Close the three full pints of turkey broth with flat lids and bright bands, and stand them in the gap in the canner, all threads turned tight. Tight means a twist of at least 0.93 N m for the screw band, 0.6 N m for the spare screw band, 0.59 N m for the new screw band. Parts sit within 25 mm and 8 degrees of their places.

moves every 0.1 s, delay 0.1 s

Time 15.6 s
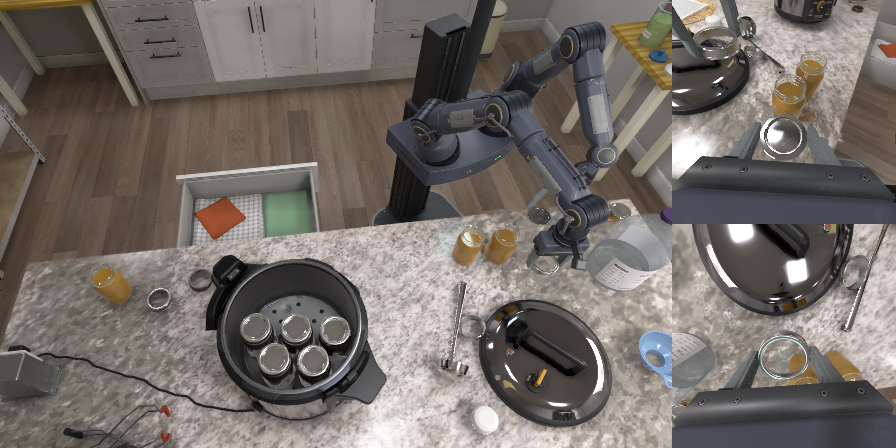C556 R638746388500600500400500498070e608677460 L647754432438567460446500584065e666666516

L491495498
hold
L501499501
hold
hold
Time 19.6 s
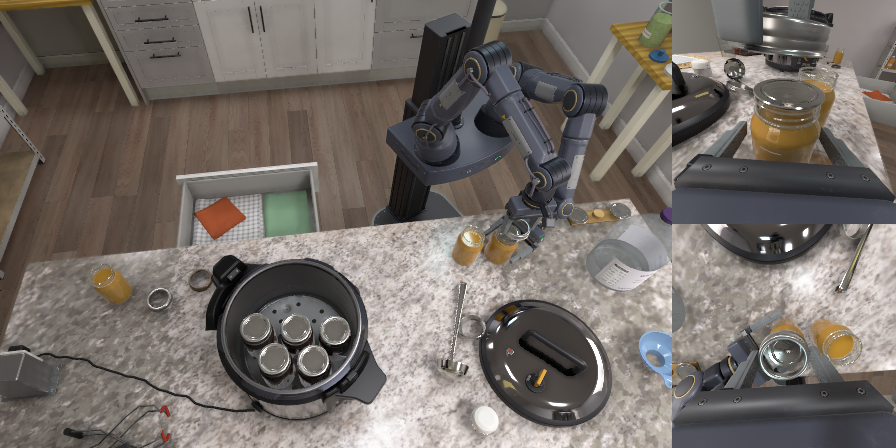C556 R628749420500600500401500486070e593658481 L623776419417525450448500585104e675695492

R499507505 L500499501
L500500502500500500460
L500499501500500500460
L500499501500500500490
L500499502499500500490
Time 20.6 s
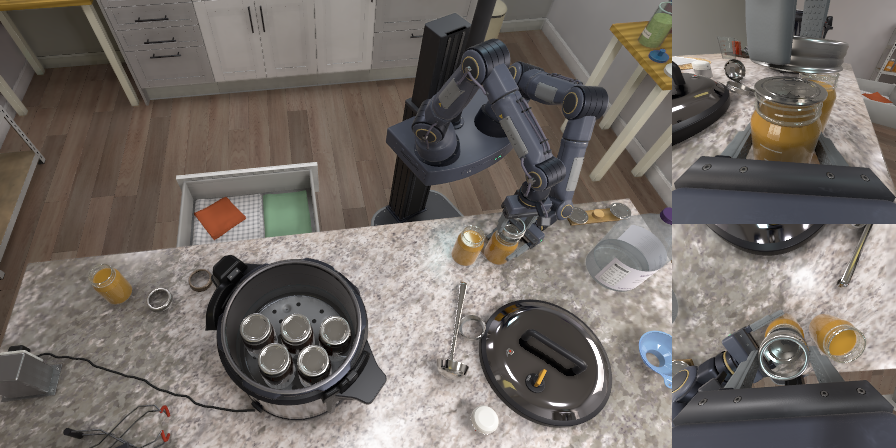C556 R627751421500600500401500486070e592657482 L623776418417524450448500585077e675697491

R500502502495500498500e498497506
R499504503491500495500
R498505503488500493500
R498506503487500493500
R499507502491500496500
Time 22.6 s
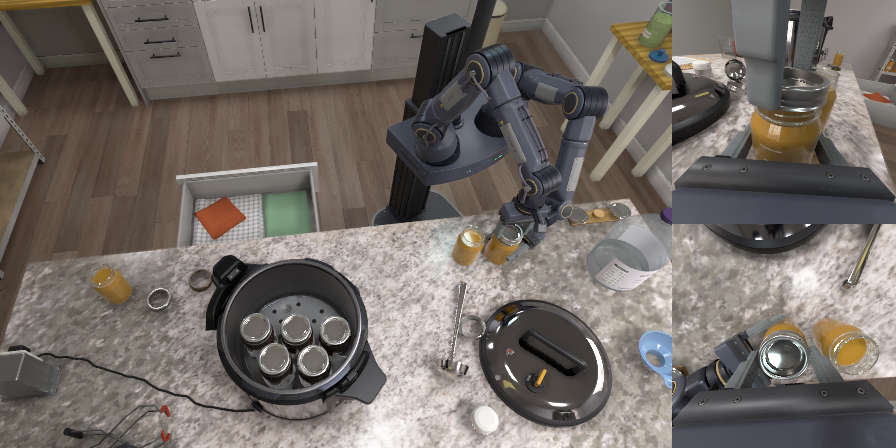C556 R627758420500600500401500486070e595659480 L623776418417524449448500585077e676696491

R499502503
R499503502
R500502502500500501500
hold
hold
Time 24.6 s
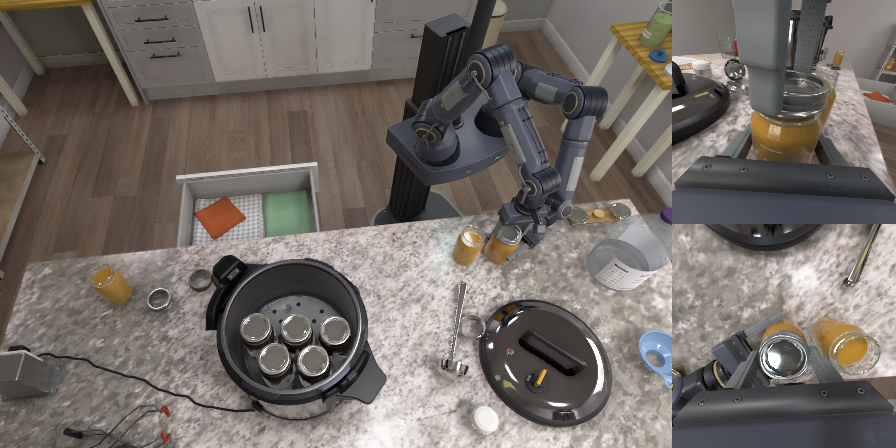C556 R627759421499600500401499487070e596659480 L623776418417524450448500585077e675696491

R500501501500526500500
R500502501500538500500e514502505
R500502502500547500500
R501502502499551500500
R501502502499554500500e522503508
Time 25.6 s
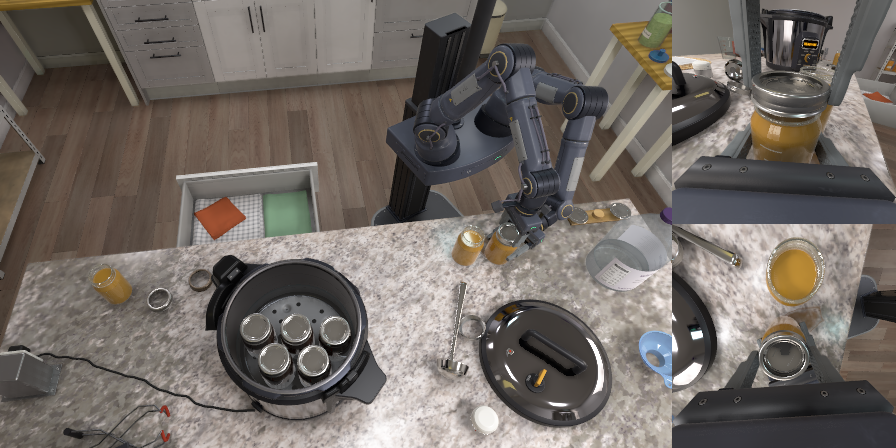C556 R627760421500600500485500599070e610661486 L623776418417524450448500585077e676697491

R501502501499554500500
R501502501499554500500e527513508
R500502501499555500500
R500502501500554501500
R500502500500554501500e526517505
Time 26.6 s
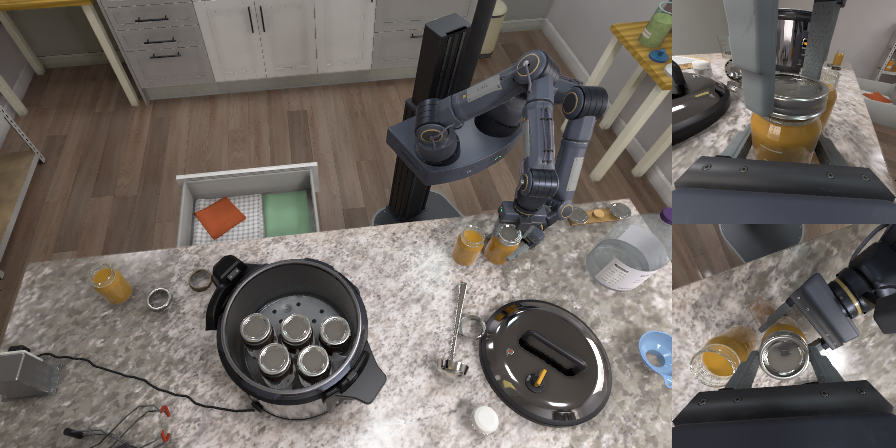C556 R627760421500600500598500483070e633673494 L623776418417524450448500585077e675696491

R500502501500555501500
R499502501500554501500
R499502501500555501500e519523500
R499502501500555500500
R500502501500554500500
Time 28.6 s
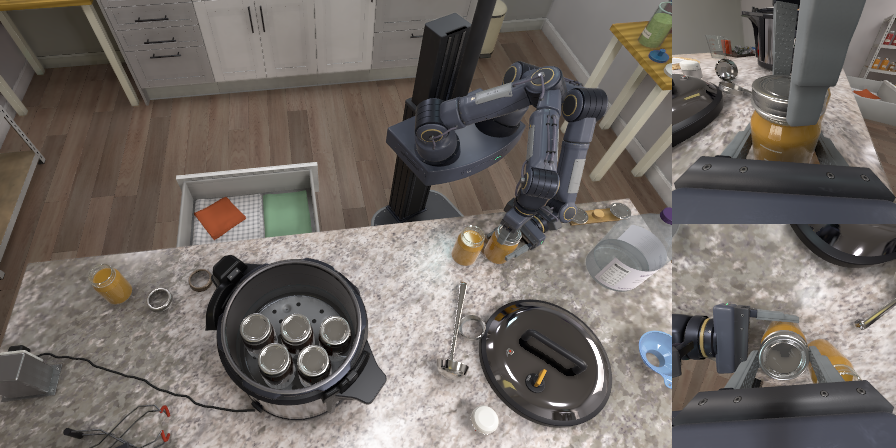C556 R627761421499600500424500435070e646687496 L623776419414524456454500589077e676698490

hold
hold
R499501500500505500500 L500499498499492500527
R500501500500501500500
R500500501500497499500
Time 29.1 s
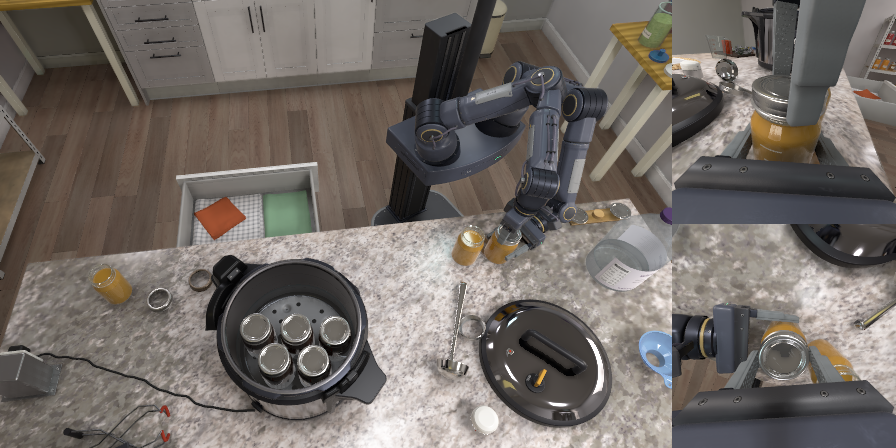C556 R627761421499600500424499435070e646687496 L623776419414524455453500589077e675698491

R501500501500495500500
R500500502500495500500
hold
hold
R500498501 L501499501
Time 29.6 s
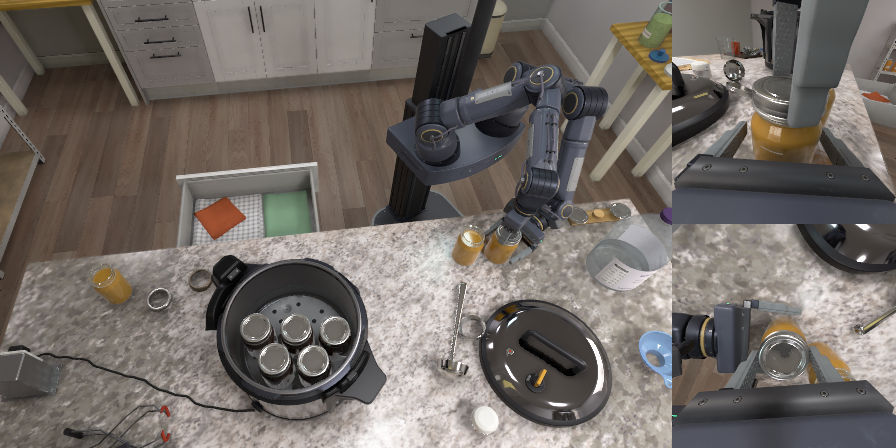C556 R627761421500600500428499430070e645686496 L623776418417524450448500586104e675697491

R500493501 L505498504
R500484501 L512496508
R500469501e495491503 L523493515
R500456502e492487504 L532491521500499500500
R500447502500498500500e489485504 L538491525501497498500
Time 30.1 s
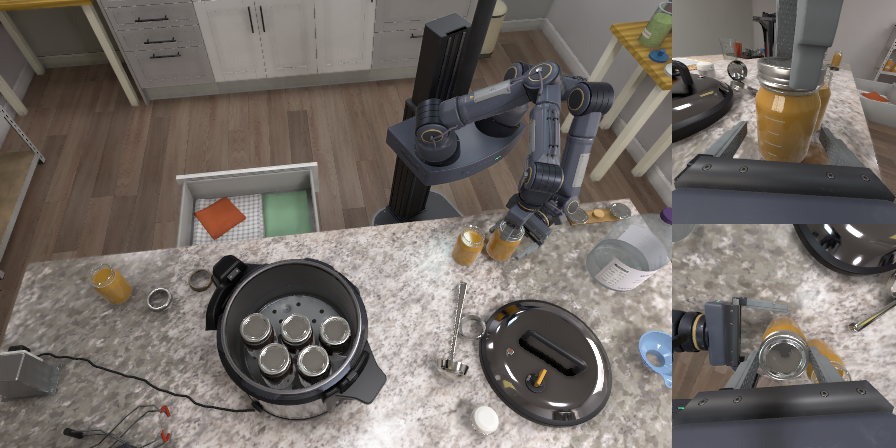C556 R627753421500600500428500430070e644684497 L630774422417524449448500585104e679694493

R500444501500496500500 L543493528502494496500
R500442501499492500500 L547494530504490495500e516474523
R499439500499488500500 L552495533505487493500e514471527
R494437500499483500500 L554496534506486492500e513471529
R485440498499479500500 L555496532507485493500e512474530
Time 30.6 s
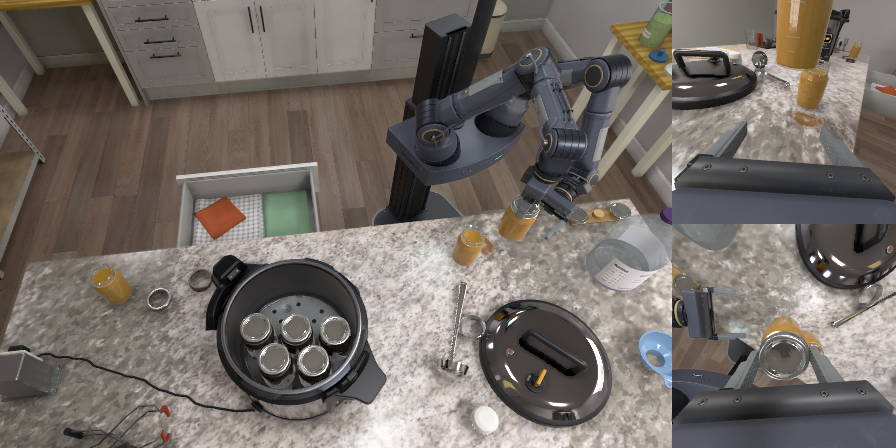C556 R627723421499600500439499421070e636674499 L654771438429534438435501576104e688681504

R470448495499477500500 L559496527508484493500e511477529
R456457492499477500500 L562496521508484493500e509480528
R446467491499478500500 L564496512509484493500e507485523
R442472490499479500500 L566496505509484494500e505489518
R441473490499479500500 L566495498509484494500e503493511
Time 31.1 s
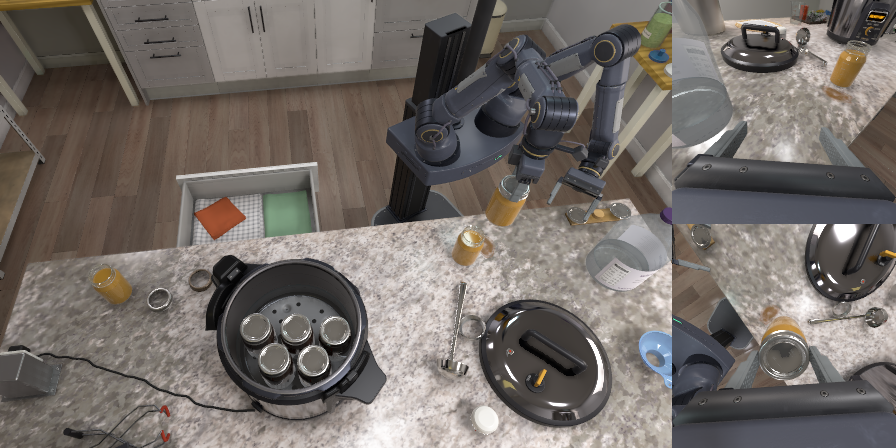C556 R608701417499600498474498403070e619663494 L685769448453551428416500554104e693670519

R441473490499479500500 L566495493509485495500e502498504
R441474490499479501500 L560495491508486496500e501501498
R441474490498479501500 L552496491507488497500
R449476491498481501500 L535497494505492497500
R455479493499484501500 L523498497503494498500
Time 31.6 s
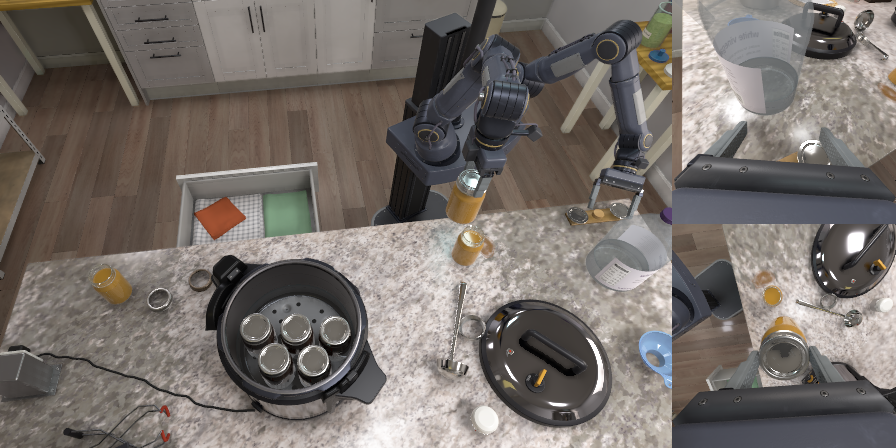C556 R578689411499600496511496401070e599657486 L716767445474564427406500533104e694668521

R467484495500488501500 L511498499
R480489498500493500500
R492494500499497500500 L500499501500500500500
R498496502499499500500
hold
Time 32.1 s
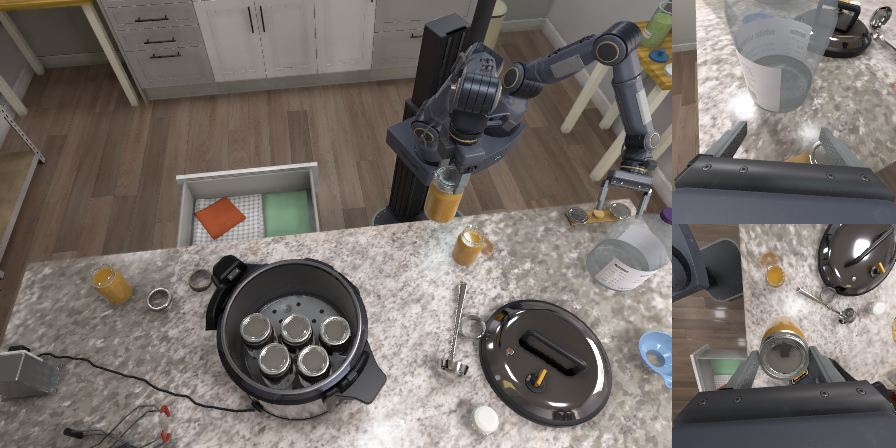C556 R565684409499600496526496404070e588658479 L720767444478566428404500529104e694669521

hold
hold
hold
R500498502
hold
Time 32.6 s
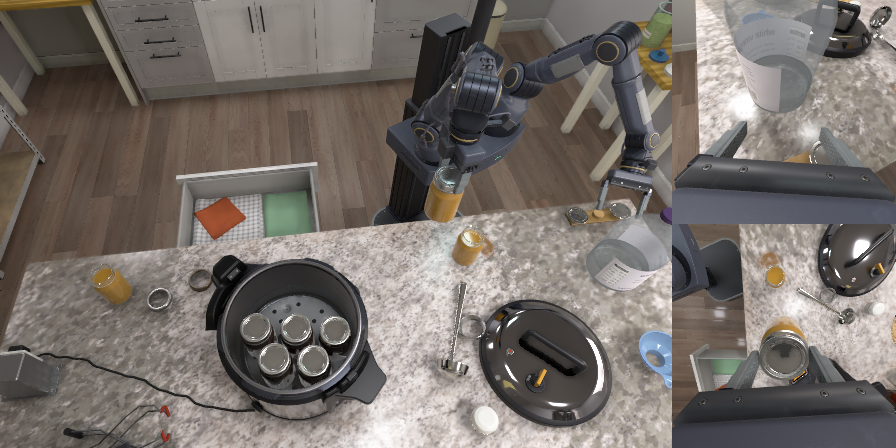C556 R565683409499600496526496404070e588658479 L720767444478566428404500529104e694669521

hold
B500499500
B498494500
B496484500
B492471500
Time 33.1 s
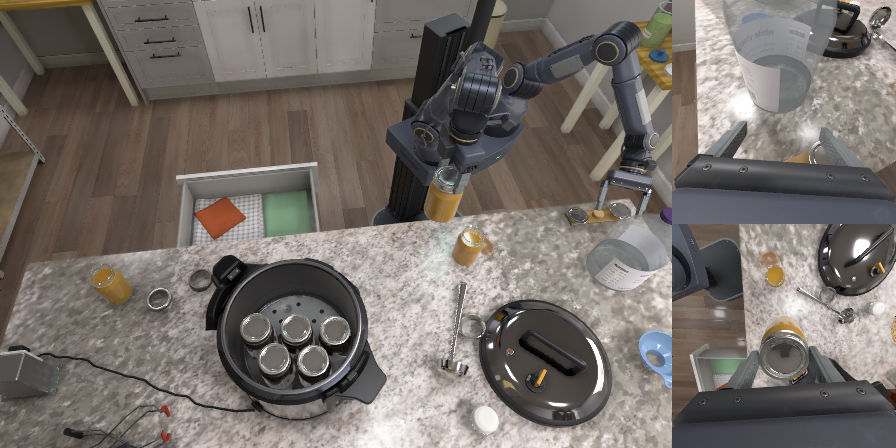C556 R565683408499600496526496404070e588658479 L719767444478565428404500529104e693669520

B489459499
B486449499
B485443499
B484438499
B483434498
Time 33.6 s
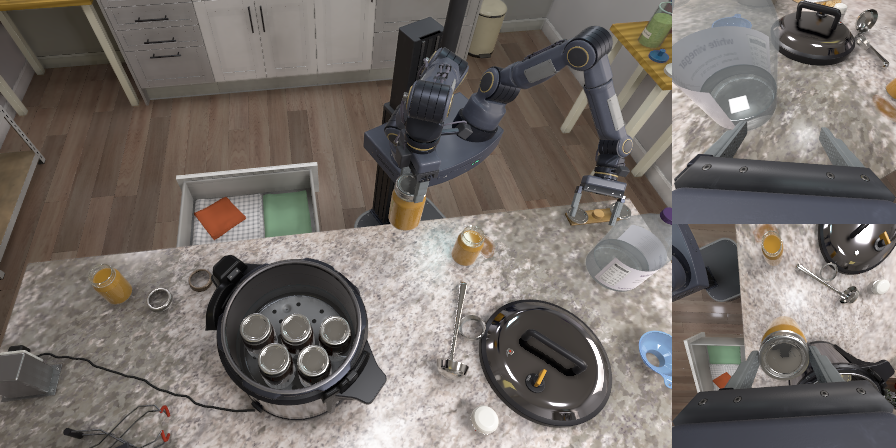C556 R540684402499600496526496404070e566658473 L694767437478565428405500530104e672669514

B482433498
B483437499
B485443499
B487449499
B489459499
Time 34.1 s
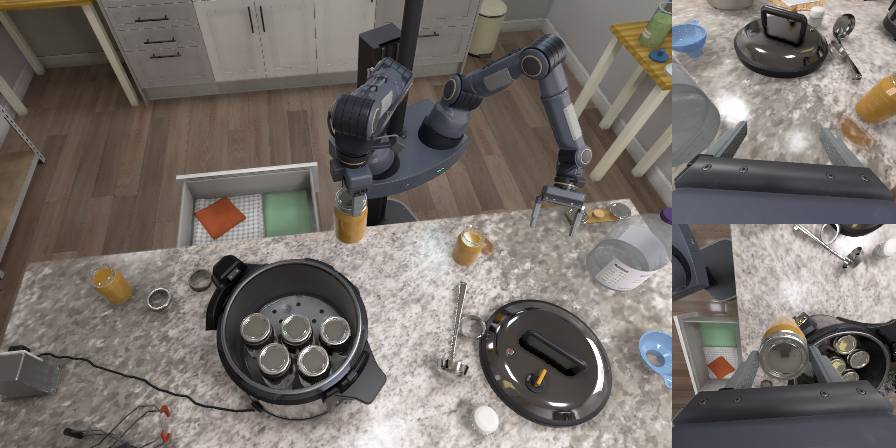C556 R506684393499600496526496403070e533658464 L661767427477566428405500530104e639669504

B492469500
B495481500
hold
hold
hold
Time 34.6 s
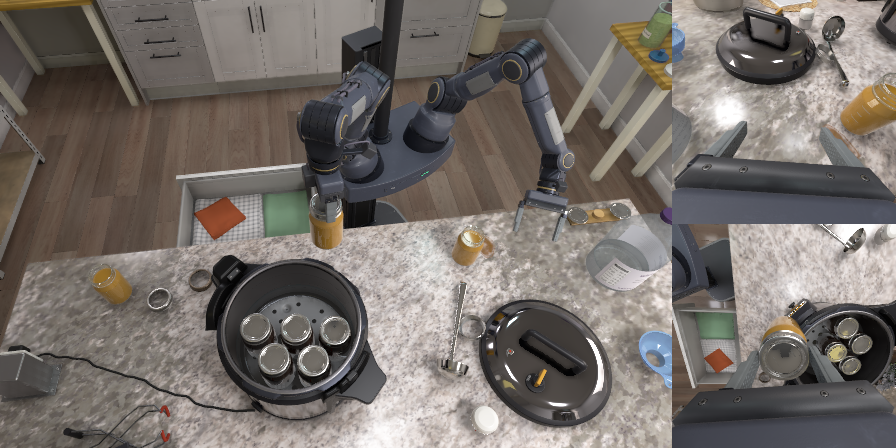C556 R495684390499600496526496403070e519658460 L650767424477566428405500530104e625669500

hold
hold
hold
hold
hold
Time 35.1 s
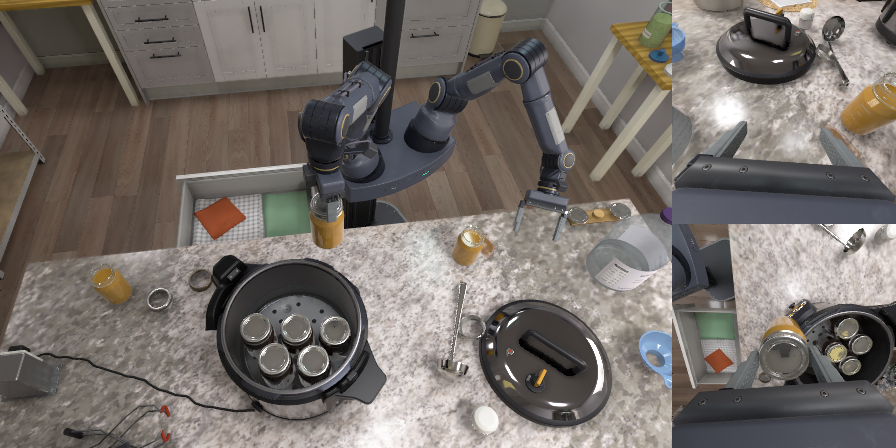C556 R495684390499600496526496403070e519658460 L650767424477566428405500530104e625669501

hold
hold
hold
hold
hold
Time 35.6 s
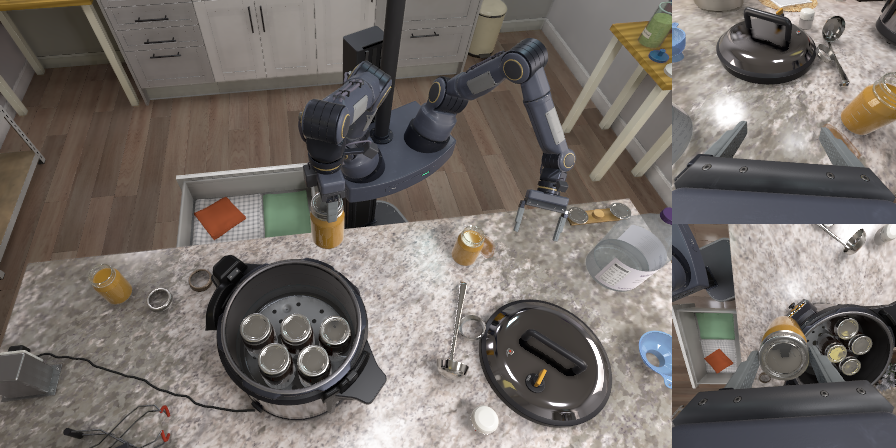C556 R495684390499600496526496403070e519658460 L650767424477565428405500530104e625669501

hold
hold
hold
hold
hold
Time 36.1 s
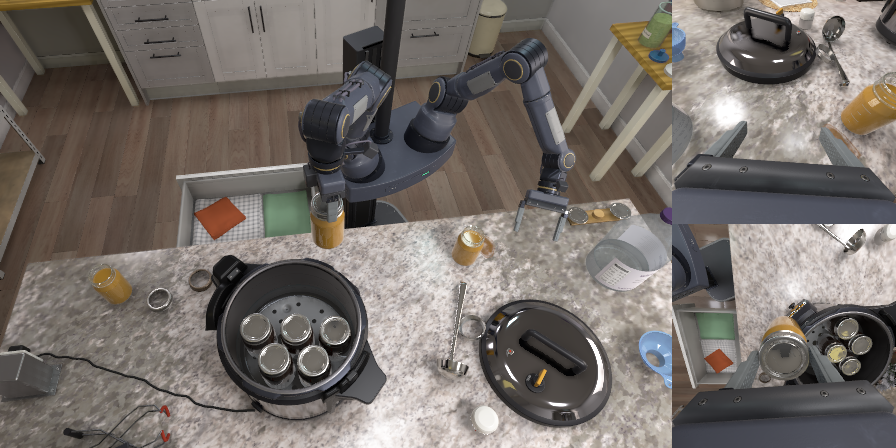C556 R496684390499600496526496403070e519658460 L650767424477566428405500530104e625669501

hold
hold
hold
hold
hold
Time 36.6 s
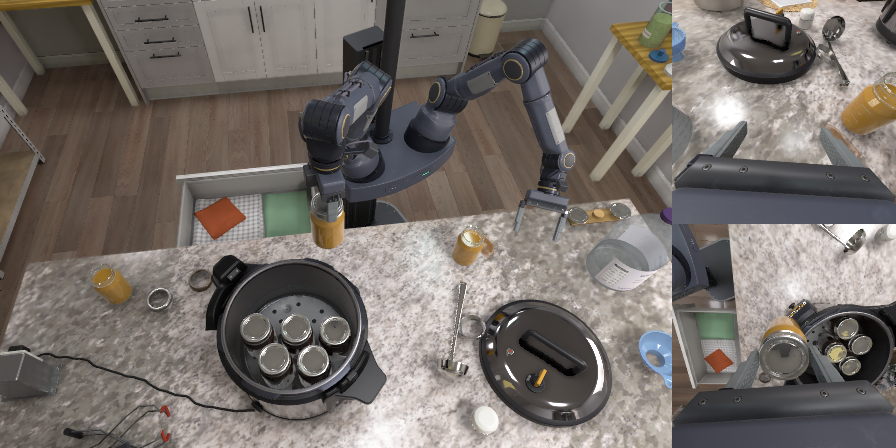C556 R496684390499600496526496403070e519658460 L650767424477565428405500530104e625669501

hold
hold
hold
R499498498499497500500
R498498492498493501500
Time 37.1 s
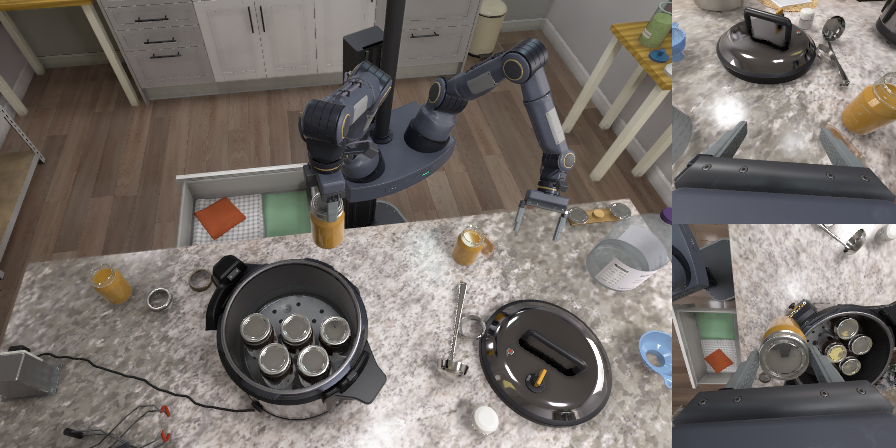C556 R495684390499600496526496403069e519658460 L650767424477565428405500530104e625669501

R497499481496486502500
R496500472494480502500
R494501465493475503500
R493501462493472505500
R494500464493473505500
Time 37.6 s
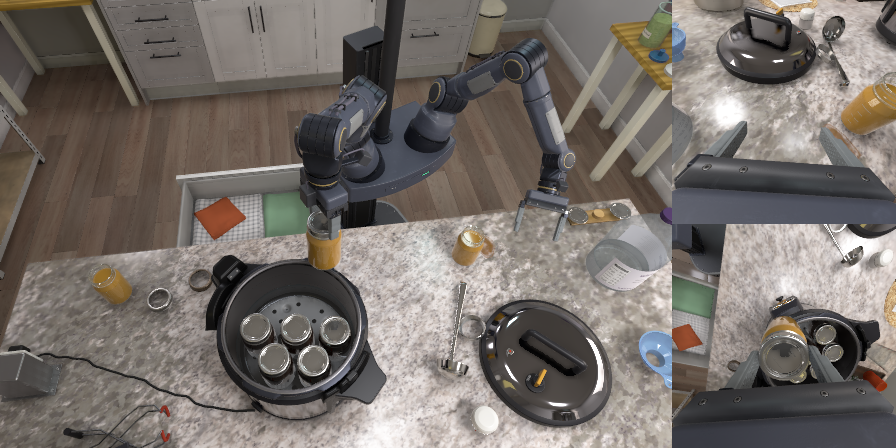C556 R493685376498599487556490418069e516662452 L650767424477565428405500530104e625669501

R495500468494476505500
R496499477495483504500
R498499486496489503500
R500497496
hold
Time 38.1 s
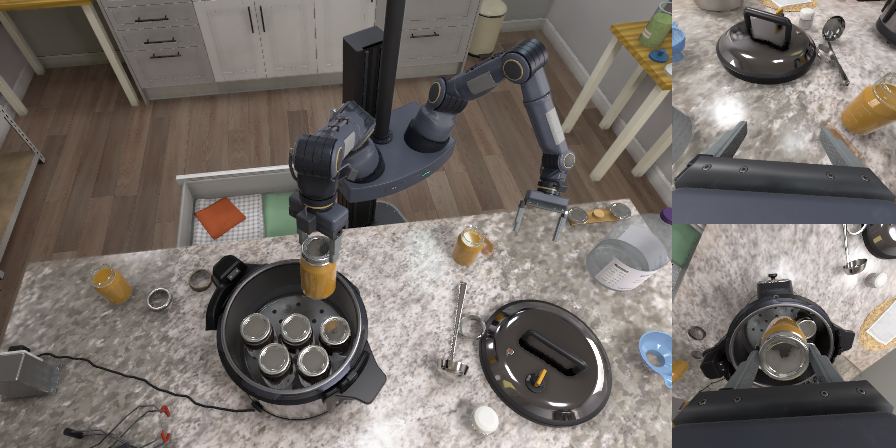C556 R491686362497598478580489441069e509670440 L650767424477566428405500530104e625669501

hold
hold
hold
hold
hold
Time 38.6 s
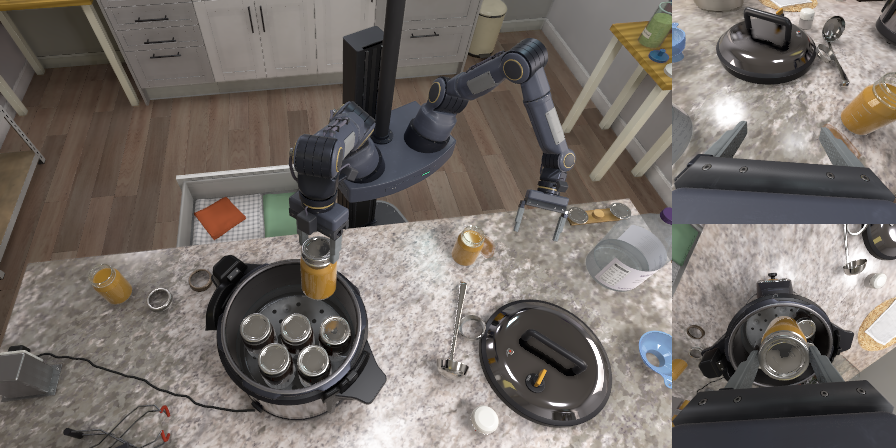C556 R491686362497598478580489441069e509670440 L650767424477566428405500530104e625669501

R501497503
hold
hold
R500497503
hold
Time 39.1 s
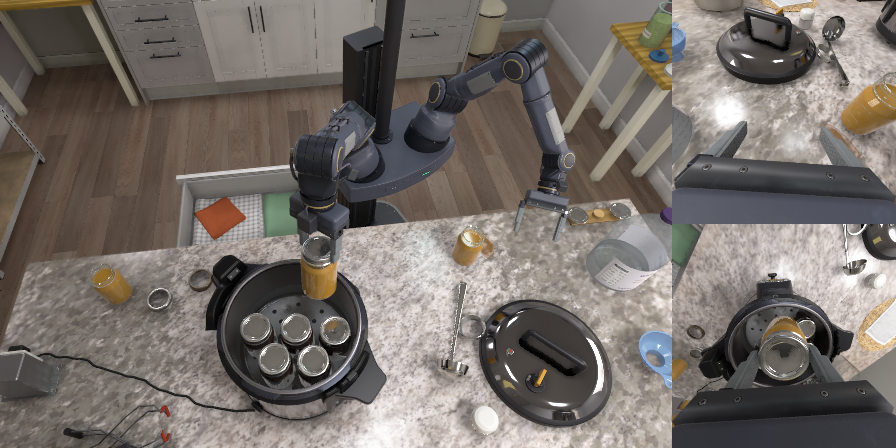C556 R492686362497598478580489441069e509670440 L650767424477566428405500530104e625669501

hold
hold
hold
hold
hold
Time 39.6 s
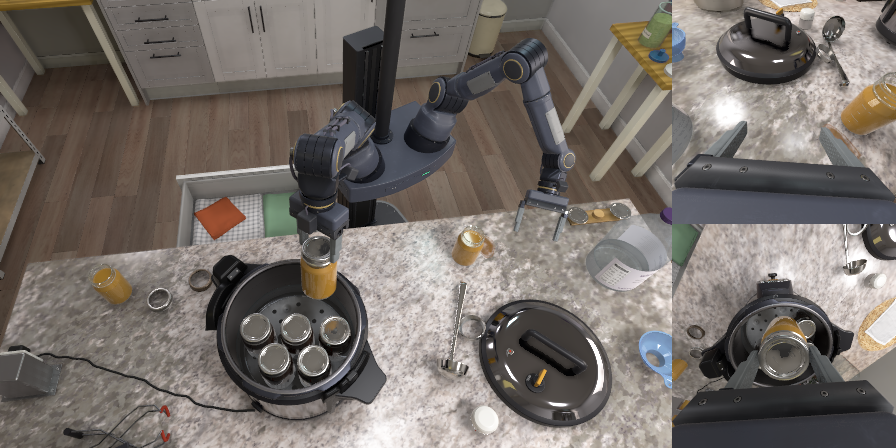C556 R491686362497598478580489441069e509670440 L650767424477566428405500530104e625669501

hold
R500503502501500500500
R500509501502500499500
R500517499504500499500
R500521498504500499500
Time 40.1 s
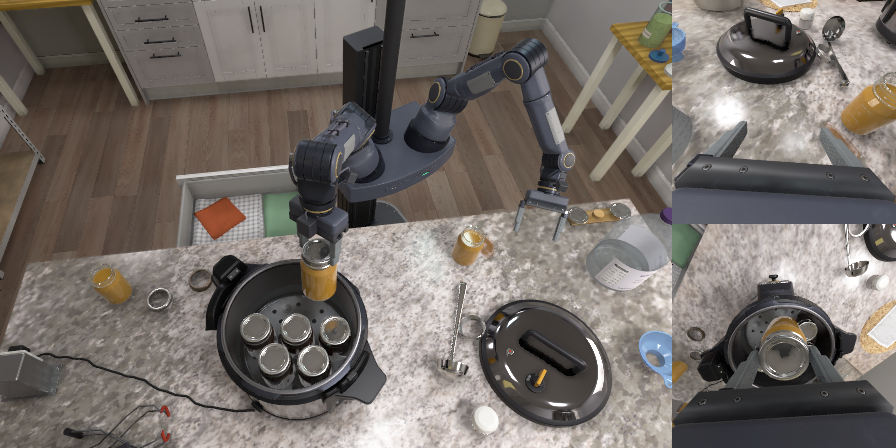C556 R491689362498598481580490440069e509671439 L650767424477566428405500530104e625669501

R500522497505500499500
R500521498505500499500
R499523497505500500500
R500523497505500500500
R500523497505500499500
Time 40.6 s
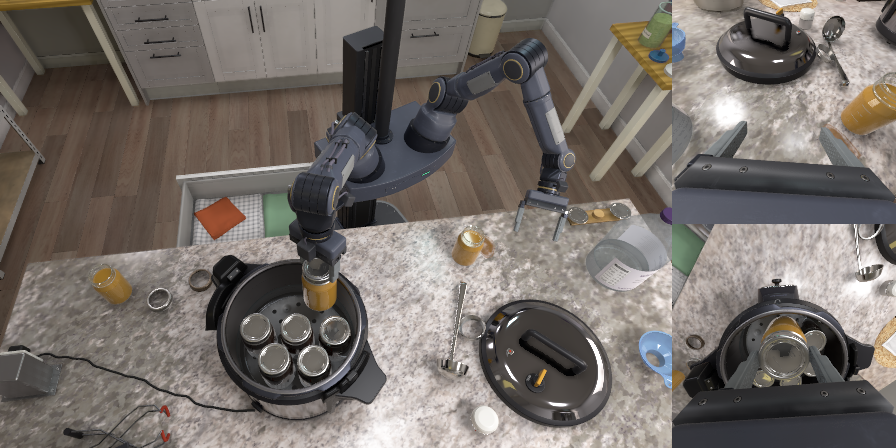C556 R491702359499600490580495440069e510675435 L650767424477566428405500530104e625669501

R500523497505500499500
R500524497505500499500
R500526498505500499500
R500527500e510508494
R500527502501500501500e516502499
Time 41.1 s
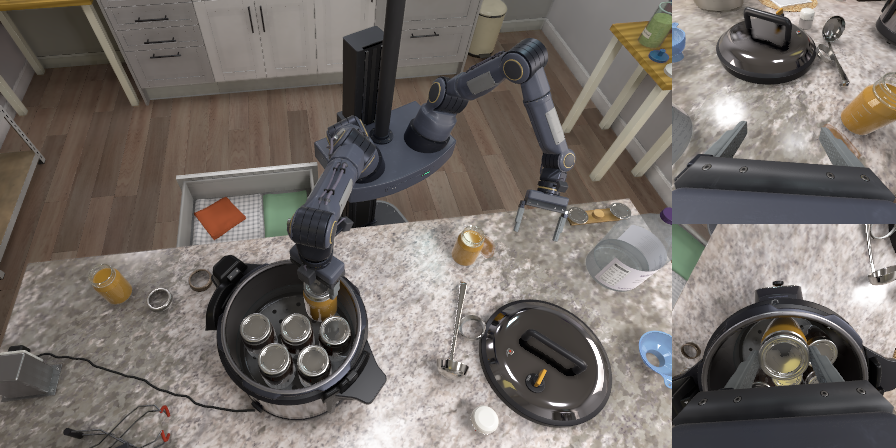C556 R491717357501600500580499440069e510681429 L650767424477566428405500530104e625669501

R501525503500500501500e515499501
R501522502
R501519502
R502515501
R506510501
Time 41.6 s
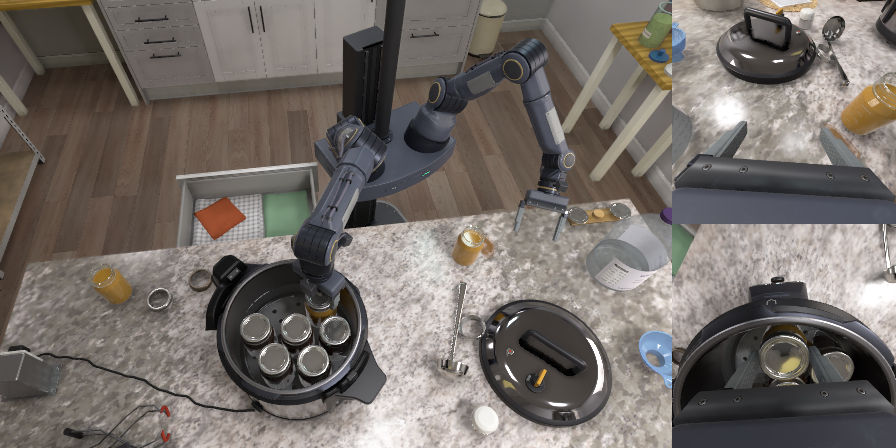C556 R491730357501600500580500440069e516681430 L650767424477566428405500530104e625669501

R509506499
R512502498
R510501498
R507502500
R502503501
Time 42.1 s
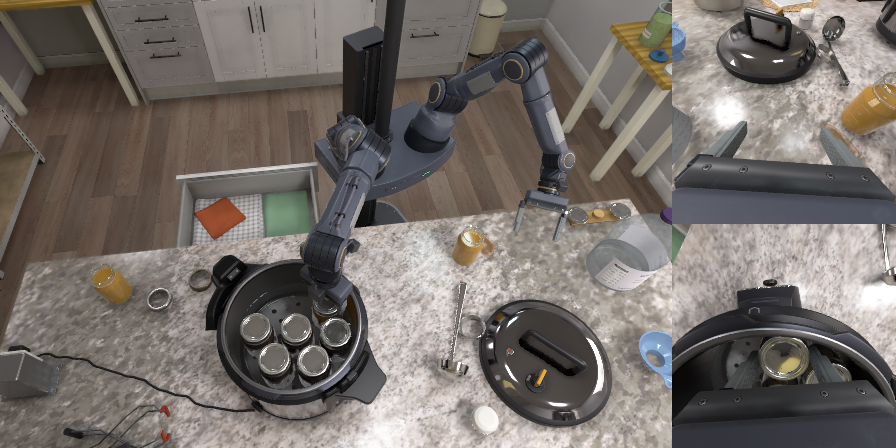C556 R495734355500600500580500440069e519682430 L650767424477566428405500530104e625669501

hold
hold
hold
hold
hold
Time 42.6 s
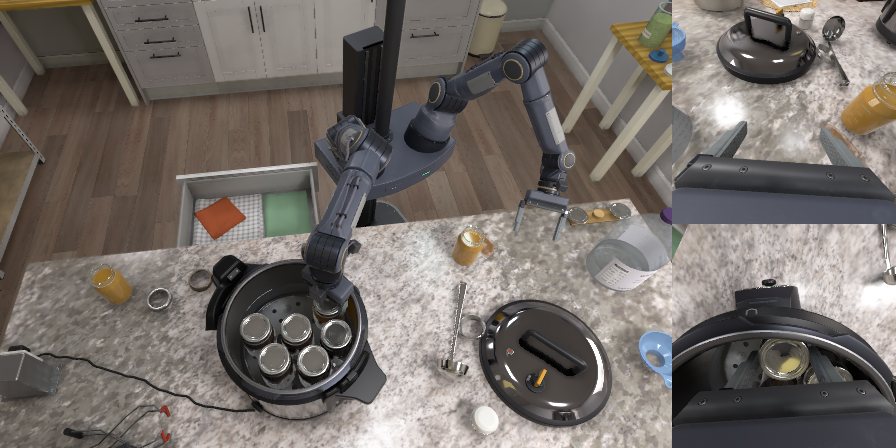C556 R496734355500600500580500440069e519682430 L650767424477565428405500530104e625669501

hold
hold
hold
hold
hold
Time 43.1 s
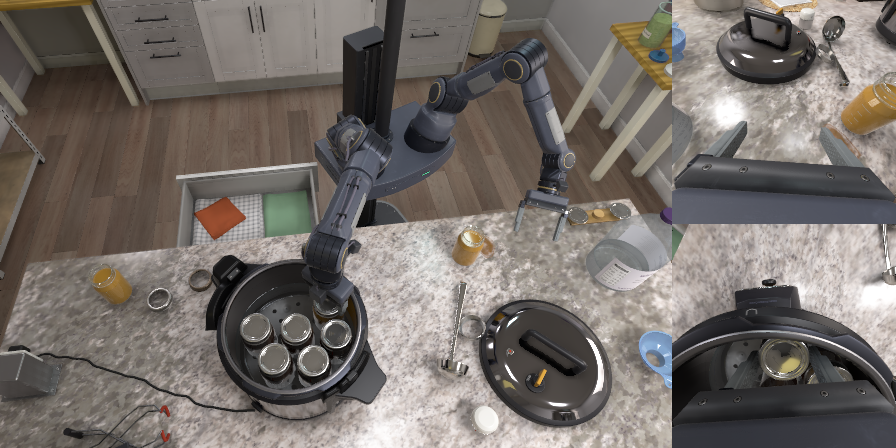C556 R496734355500600500580500440069e519682430 L650767424477565428405500530104e625669501

hold
hold
hold
hold
hold
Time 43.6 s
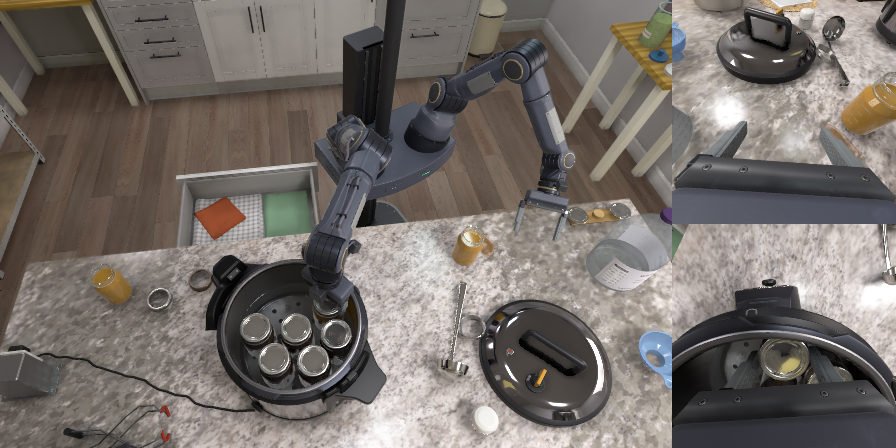C556 R496734355500600500580500440069e519682430 L650767424477565428405500530104e625669501

R500501502500500499511 L506499504500499500482
L514500507500497500500
R501496502 L527501512499493500500
R501489501 L538502517499491500500
R500478501500500499500 L549502522499488500500
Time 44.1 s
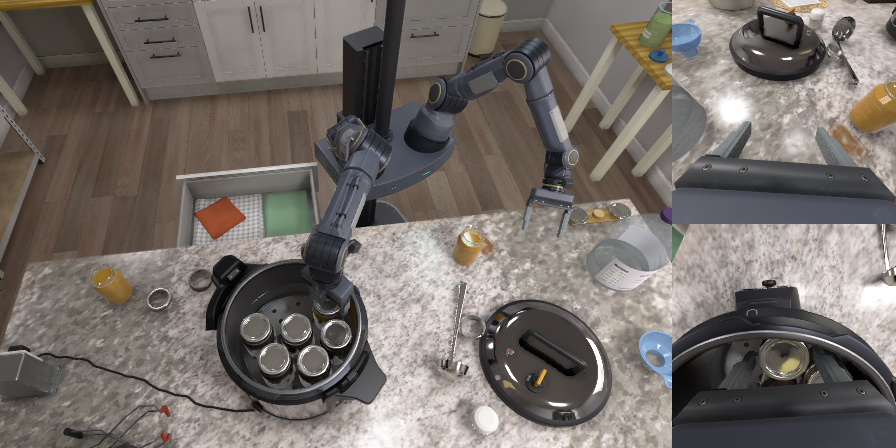C556 R496733355501600500580500440080e519682430 L658767427482565426403500524086e627669502

R500470502499500498511 L557503525498486500500e519508503
R502463503494501500500 L559503526498486501500e520510502
R506459506490503502500 L560504527498486500500e521512502
R518468518489508502500 L556503526498487500500e520512503
R528480530489513500500e523454557 L555503525499487500500
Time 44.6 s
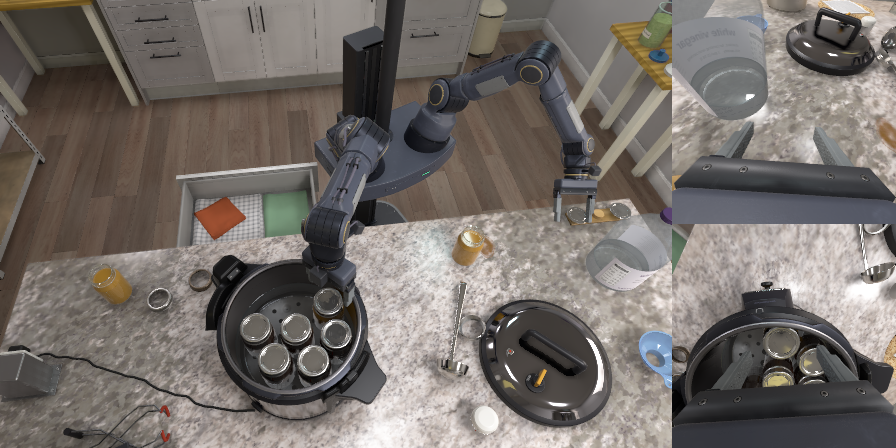C556 R497717356500600491578494437091e518677434 L687769440500563422400500500086e637673504

R536490538489516497500e508451569 L554502524499487500500
R539493542489517495500e487454574 L557503526499486499500
R539495541490516494500e471466566 L555503525498486499500
R538496538492515493500e464477555 L551502523498487499500
R537499534492514492500 L546502520499488500500
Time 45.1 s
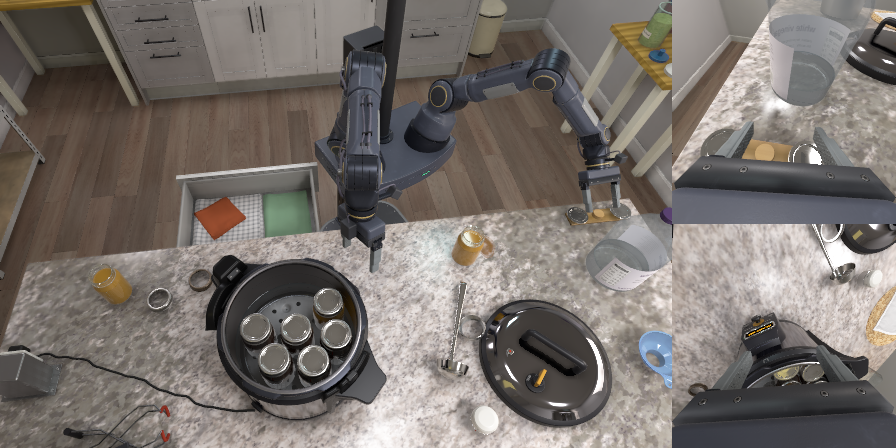C556 R516712376502596472556476421091e517654468 L716771453518561423403500477086e648680506

R540505533492514491500 L544502519499489500500
R543512533493513489500 L539502518499490499500
R544521529494512488500 L529501514499492499500
R544529525494512488500 L519500509500495499500
R543537519495510488500 L509499504
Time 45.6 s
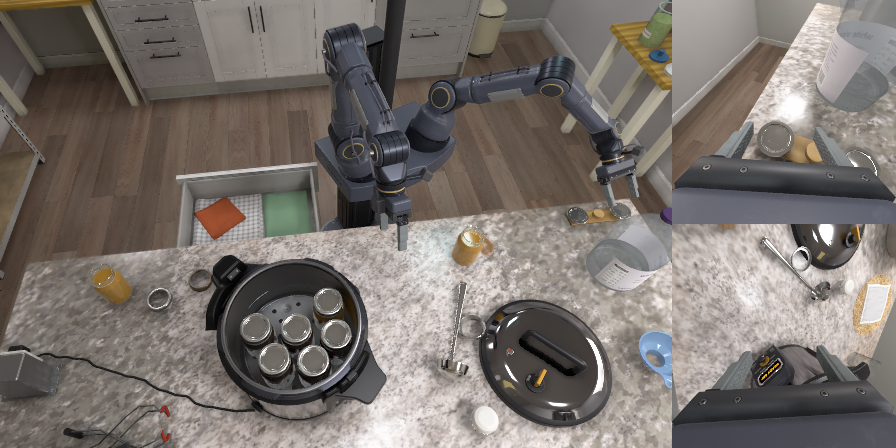C556 R537719391510590459531457415091e505650487 L735772461531560426408499461086e656688508

R541542515496508489500 L503499502500499500500
R538545512498507489500 L499498501
R538546511498507488500
R539546511498506488500
R538544510499505488500
